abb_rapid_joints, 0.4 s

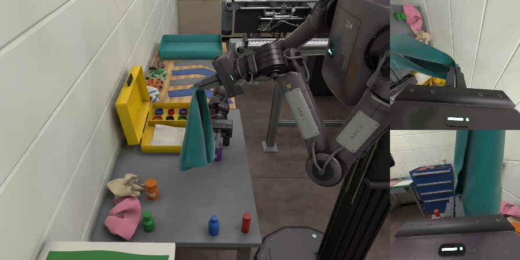R joints 28 33 -54 79 -39 33 21, 474 29 239, 9 99 -14, 100 -9 0, 2. L joints 19 5 -42 131 76 -77 40, 523 65 491, 85 -23 -47, 45 -12 88, 3. Torso joints 929. Base. Camera 506 848 905, 3 -81 -59, -100 -3 -2
T_ROB_R: MoveAbsJ [28.1,33.4,-54.3,78.7,-38.6,32.8,21.0], vmax, fine, tool0;
T_ROB_R: g_MoveTo 1.9;
T_ROB_L: MoveAbsJ [19.2,4.5,-42.0,131.0,76.2,-76.7,40.2], vmax, fine, tool0;
T_ROB_L: g_MoveTo 2.7;
Set_torso [928.5];
Set_base [0.0,0.0,0.0];

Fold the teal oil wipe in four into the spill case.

T_ROB_R: g_MoveTo 0.5;
T_ROB_L: g_MoveTo 2.6;
Set_base [0.2,-0.2,0.0];
